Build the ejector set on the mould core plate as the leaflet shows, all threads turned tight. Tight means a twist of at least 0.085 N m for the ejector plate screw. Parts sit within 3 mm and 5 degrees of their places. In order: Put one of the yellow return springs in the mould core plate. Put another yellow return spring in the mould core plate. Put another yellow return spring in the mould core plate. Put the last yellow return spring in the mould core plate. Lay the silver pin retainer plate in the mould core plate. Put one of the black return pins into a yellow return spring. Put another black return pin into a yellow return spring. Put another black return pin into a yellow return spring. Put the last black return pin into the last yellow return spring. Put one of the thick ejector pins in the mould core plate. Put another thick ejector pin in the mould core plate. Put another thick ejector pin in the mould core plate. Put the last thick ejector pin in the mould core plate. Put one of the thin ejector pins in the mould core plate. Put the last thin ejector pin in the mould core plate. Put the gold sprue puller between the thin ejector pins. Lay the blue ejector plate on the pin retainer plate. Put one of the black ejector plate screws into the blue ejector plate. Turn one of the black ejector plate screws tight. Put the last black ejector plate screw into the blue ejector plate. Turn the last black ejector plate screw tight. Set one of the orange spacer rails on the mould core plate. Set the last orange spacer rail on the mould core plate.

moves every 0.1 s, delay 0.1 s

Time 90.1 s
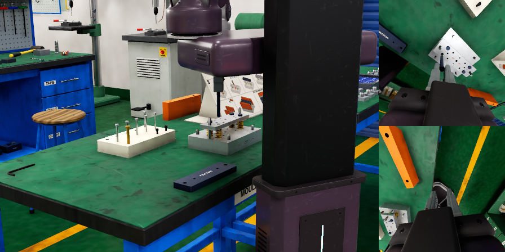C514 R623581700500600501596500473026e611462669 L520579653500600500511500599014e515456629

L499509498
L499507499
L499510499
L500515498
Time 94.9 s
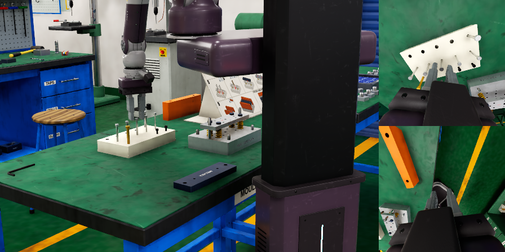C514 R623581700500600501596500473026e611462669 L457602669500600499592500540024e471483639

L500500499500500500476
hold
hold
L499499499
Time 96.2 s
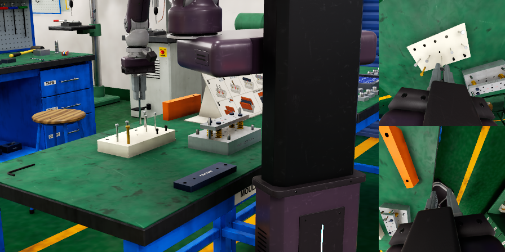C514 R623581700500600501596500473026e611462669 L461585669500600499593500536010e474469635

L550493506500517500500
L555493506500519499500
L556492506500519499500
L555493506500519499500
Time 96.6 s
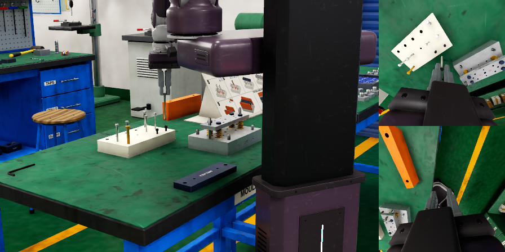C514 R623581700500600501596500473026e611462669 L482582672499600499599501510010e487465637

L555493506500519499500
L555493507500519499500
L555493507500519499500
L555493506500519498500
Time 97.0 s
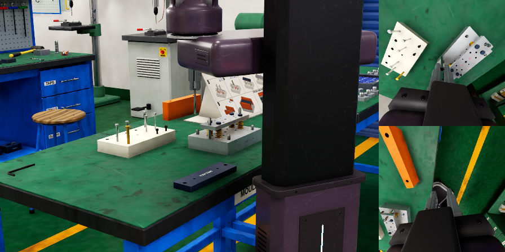C514 R623581700500600501596500473026e611462669 L506580675499600499598501482010e503463638

L553493505500518498500
L543494505501515499500
L530496503500511499500
L515497501500506499500
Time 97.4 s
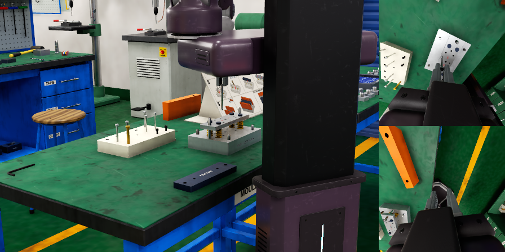C514 R623581700500600501596500473026e611462669 L526577678499600499591501459010e516464637

L504498500
L500499499
hold
hold
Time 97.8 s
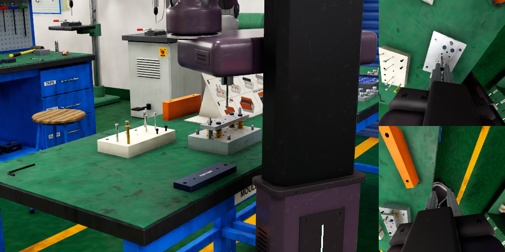C514 R623581700500600501596500473026e611462669 L529577678500600499590500456010e518464637

hold
L499509499501500500500
L499518500501500499500
L499516500501500499500
L499510499
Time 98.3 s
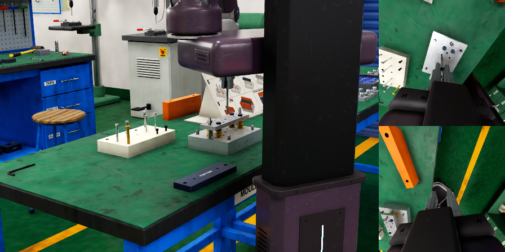C514 R623581700500600501596501473026e611462669 L529581678500600499590500456010e518467639

L499511498
L500515499
L500518499
L500518499
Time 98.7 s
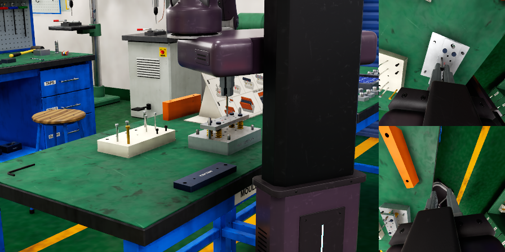C514 R623581700500600501596500473026e611462669 L529587679500600500590500456010e519472641

L499515499
L499512499
L500515498
L500519498
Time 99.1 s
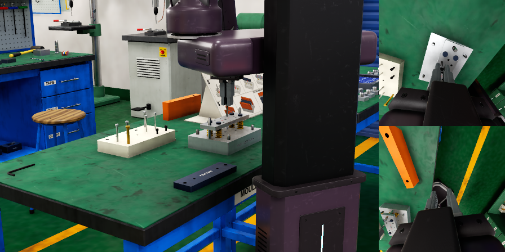C514 R623581700500600501596500473026e611462669 L528594679501600500590500456010e519477643

L500518499
L499514499
L499507499
hold
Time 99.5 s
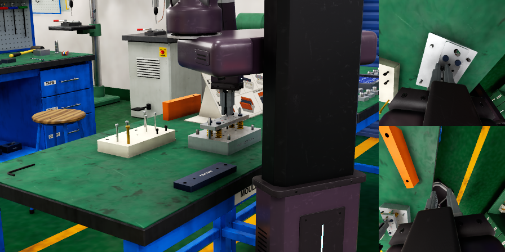C514 R623581700500600501596500473026e611462669 L529602678500600500590500456010e519484644

hold
hold
hold
L500499499500500500510
L500499499500500500506
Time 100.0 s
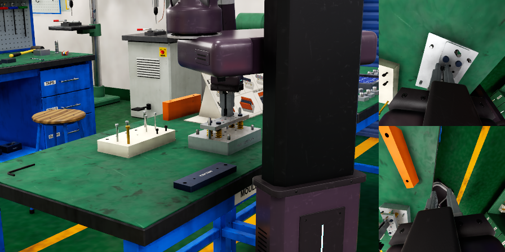C514 R623581700500600501596500473026e611462669 L528603678500600500590500456012e519484644

hold
hold
L499493498
L499482498
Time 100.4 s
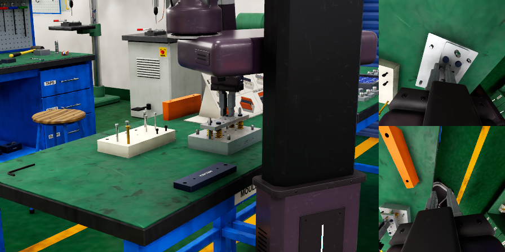C514 R623581700500600501596500473026e611462669 L529602678500600500590500456016e520485645

L493479500500500500508
L483485502
L470492505
L457496508
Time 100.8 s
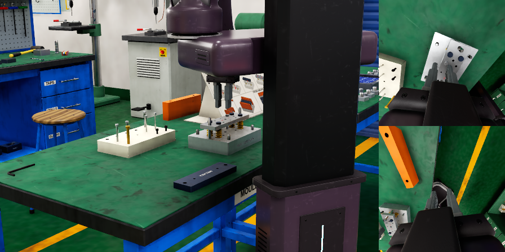C514 R623581700500600501596501473026e611462669 L524596679501600500590500456024e517479643

L449499510
L447500510
L447499510
L447499510
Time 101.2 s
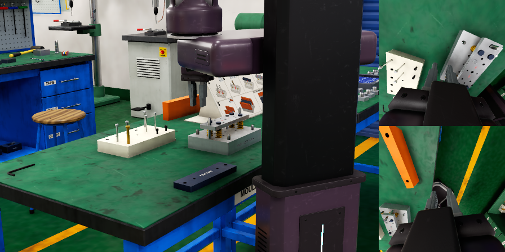C514 R623581700500600501596500473026e611462669 L503595684501600500590499456024e503479645

L446499510
L446499510
L446499510
L447499510500500501500
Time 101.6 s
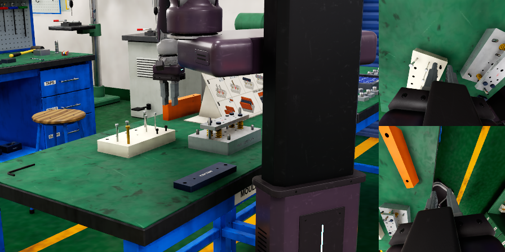C514 R623581700500600501596501473026e611462669 L480595689502600500590498456024e489483646

L454499509
L465499506
L478499503
L490499501
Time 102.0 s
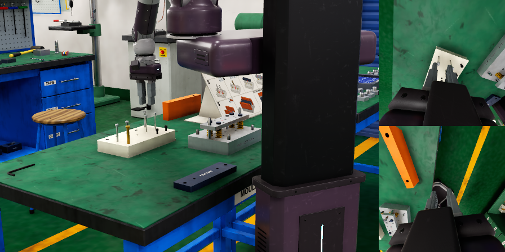C514 R623581700500600501596500473026e611462669 L462595693501600499590498456024e478488646

L497500499500500501500
hold
L500499499
L500503499
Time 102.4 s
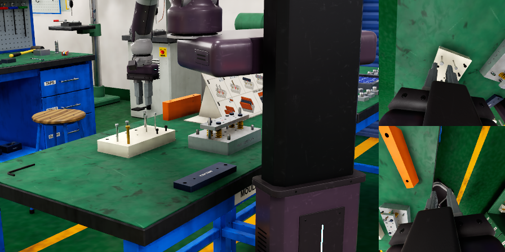C514 R623581700500600501596501473026e611462669 L461595693501600499590499456024e477489646

L500511499
L499516498500500501500
L499515498
L500510498
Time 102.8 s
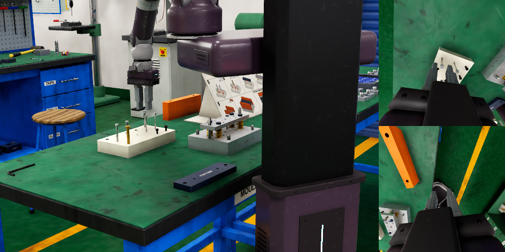C514 R623581700500600501596500473026e611462669 L461600693500600499590500456024e477493646

hold
hold
hold
L499499499501500500476
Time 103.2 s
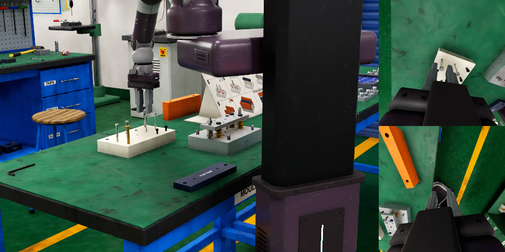C514 R623581700500600501596500473026e611462669 L461602693500600499590500456024e477495647

hold
hold
hold
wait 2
L500486499
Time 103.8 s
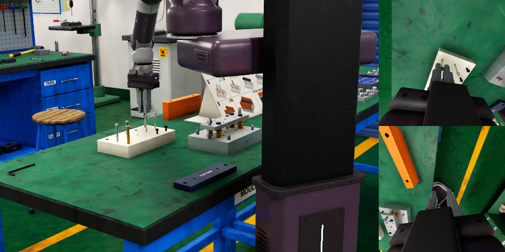C514 R623581700500600501596500473026e611462669 L461602693500600500590500456010e477495647

L500471499
L500458498
L501452497
L506458497
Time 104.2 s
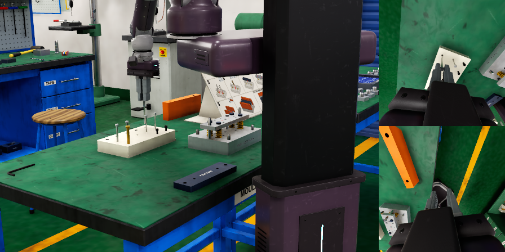C514 R623581700500600501596500473026e611462669 L461589693499600501590501456010e477486645

L513469495
L527483492
L540493488
L548497486
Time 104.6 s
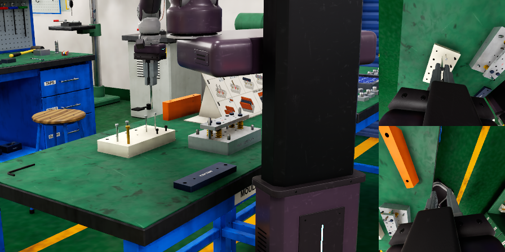C514 R623581700500600501596500473026e611462669 L470578691499600500590501456010e482473642

L552498486499500499500
L553498485
L552498485
L552499485
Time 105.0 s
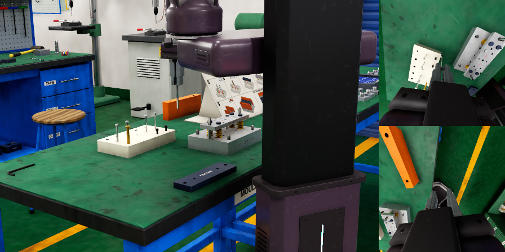C514 R623581700500600501596500473026e611462669 L492578685499600499590501456010e494467641

L552499486
L552499485
L552498485
L552499485
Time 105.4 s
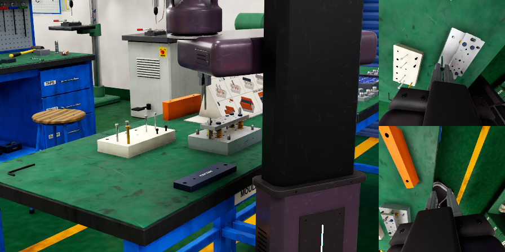C514 R623581700500600501596500473026e611462669 L514577679499600499590501456010e508464638

L550499486
L540498489
L528498492
L515499495
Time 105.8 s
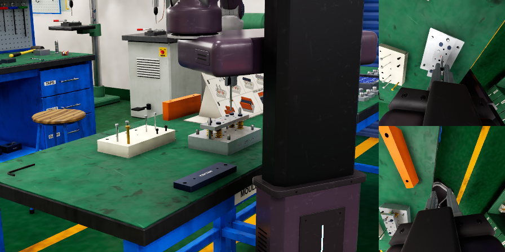C514 R623581700500600501596501473026e611462669 L533577674499600499590501456010e520463635

hold
hold
hold
hold
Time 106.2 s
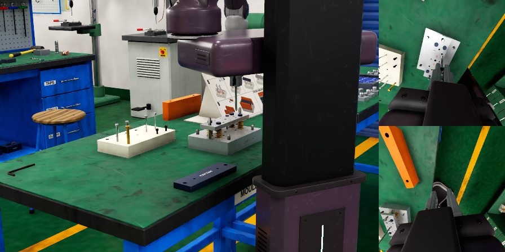C514 R623581700500600501596500473026e611462669 L535577674499600499590500456010e522463635

hold
L500508499
L499516499501500501500
L499515499
L499510498
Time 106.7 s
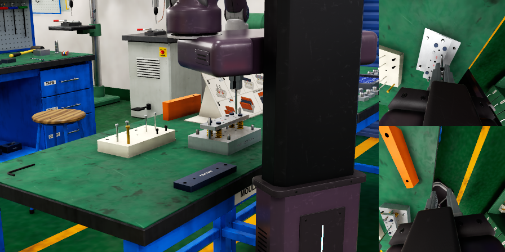C514 R623581700500600501596501473026e611462669 L535581674499600499590501456010e523466636

L499511498
L500515499
L500518499
L500519499
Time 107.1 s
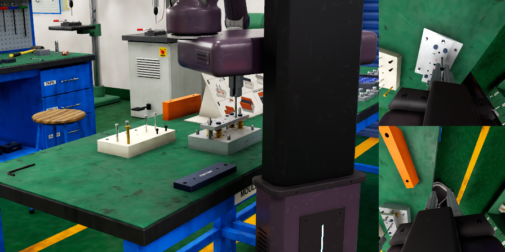C514 R623581700500600501596500473026e611462669 L535587674498600500590501456010e524471638

L499515499
L499511499
L499514499
Re500501499 L500520498e503516509
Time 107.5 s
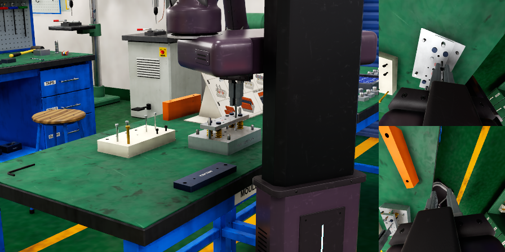C514 R623581700500600501596500473026e611462669 L535594674498600500590501456010e524476640

L500519498
L500514499
L499507499
hold
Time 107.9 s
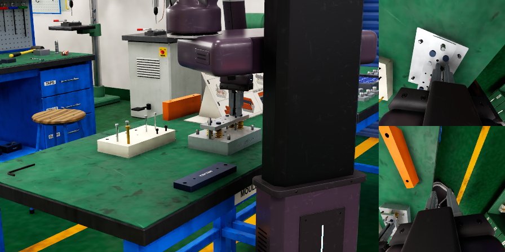C514 R623581700500600501596500473026e611462669 L535602674498600500590501456010e525482643

hold
L500499499
L500499499500500500510
L500499499500500500506
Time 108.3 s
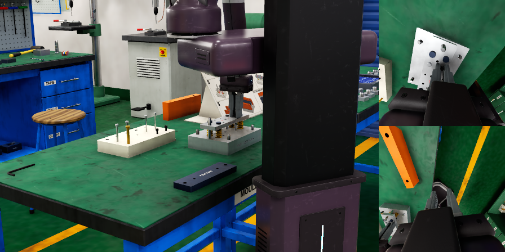C514 R623581700500600501596500473026e611462669 L535602674498600500590501456010e525483643

hold
hold
L499497498
L499488498
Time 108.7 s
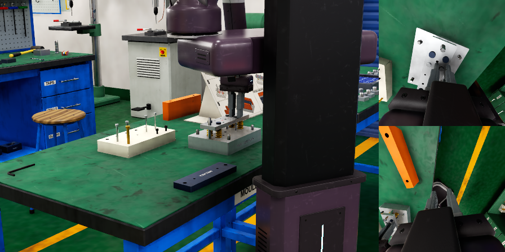C514 R623581700500600501596501473026e611462669 L535602674498600500590501456016e525483643

L498480498500500500508
L491481497
L480488496
L467494494
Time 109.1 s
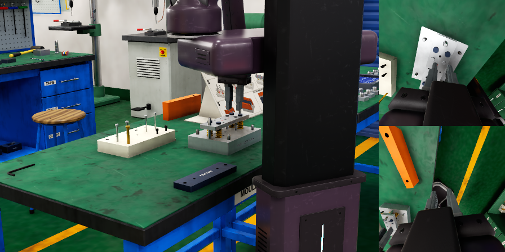C514 R623581700500600501596501473026e611462669 L532596673498600500590501456024e524477642

L456498491
L451500490
L449500490500500500500
L449500490
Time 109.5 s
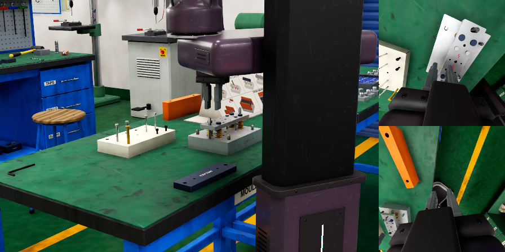C514 R623581700500600501596501473026e611462669 L514595670499600500590501456024e512474642

L449499491500500500500
L449499490
L449500490
L449500490
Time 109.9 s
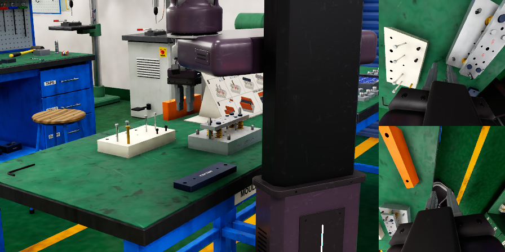C514 R623581700500600501596501473026e611462669 L492595667500600500590500456024e496472642

L448500489
L448499490
L449499490
L449500490
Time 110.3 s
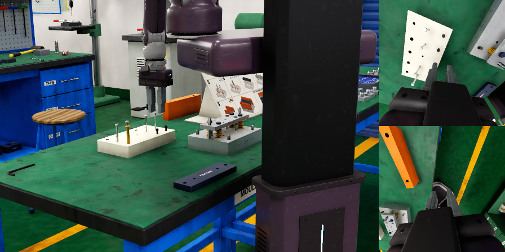C514 R623581700500600501596501473026e611462669 L470595663501600500590499456024e481473639

L452500490500500500500
L461499492
L472500494
L485500497
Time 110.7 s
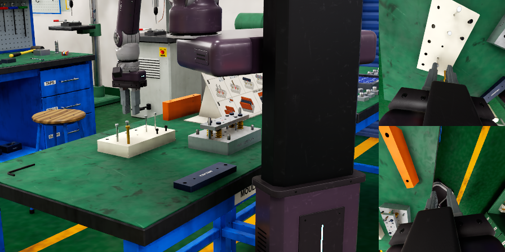C514 R623581700500600501596500473026e611462669 L452595660501600500590499456024e467474634

hold
hold
hold
L500506499
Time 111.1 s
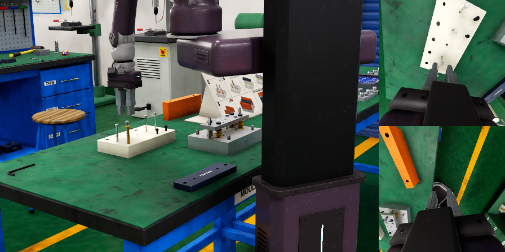C514 R623581700500600501596500473026e611462669 L450595659501600500590499456024e465475633

L500513499
L500515499
L500512499
L500507499
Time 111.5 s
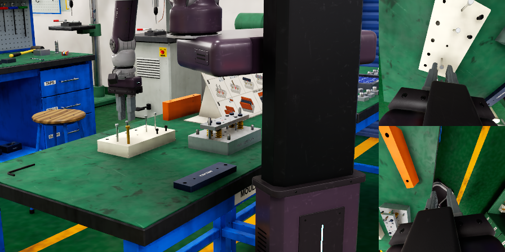C514 R623581700500600501596500473026e611462669 L450601659501600499590499456024e465479634

hold
hold
L500499498501500500476
hold
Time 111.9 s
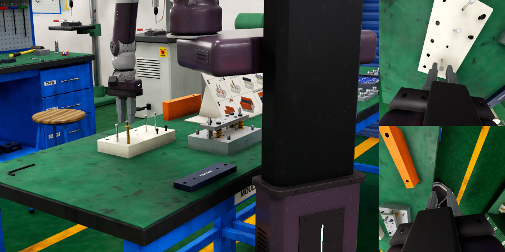C514 R623581700500600501596500473026e611462669 L450602659501600500590499456024e464480635

hold
hold
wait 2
L499486499
L500472499
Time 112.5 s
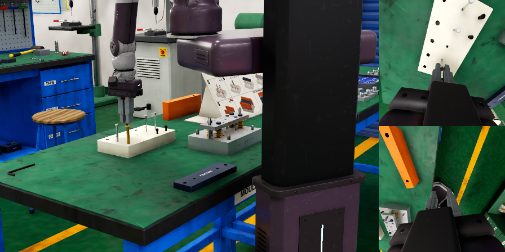C514 R623581700500600501596500473026e611462669 L450601659501600500590499456010e464480635

L501464499
L503464499
L512473500
L524484501499500500500
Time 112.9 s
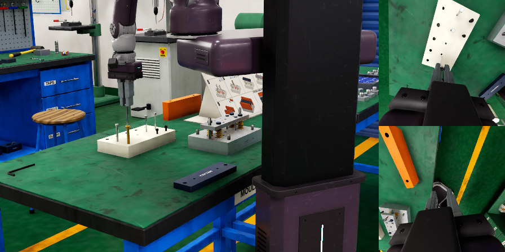C514 R623581700500600501596500473026e611462669 L451587659500600501590500456010e467469631

L538491502
L548492502
L552493502
L553493503
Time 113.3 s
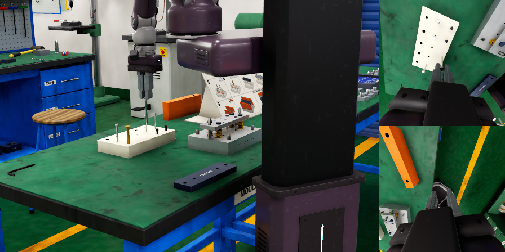C514 R623581700500600501596500473026e611462669 L468583661499600500590501456010e477463632

L553493502
L553493502
L552494502
L552494502
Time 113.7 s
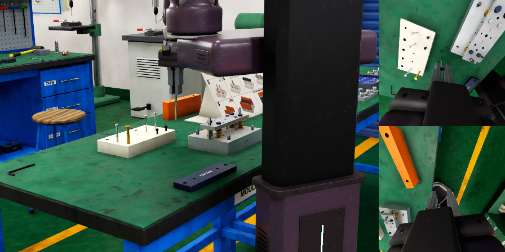C514 R623581700500600501596500473026e611462669 L491580662499600500590501456010e493459634

L552493503
L550493503
L541494501
L529496500
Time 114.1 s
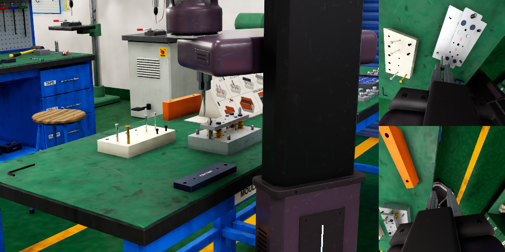C514 R623581700500600501596500473026e611462669 L512578664499600500590501456010e508457633

L515497500
hold
hold
hold
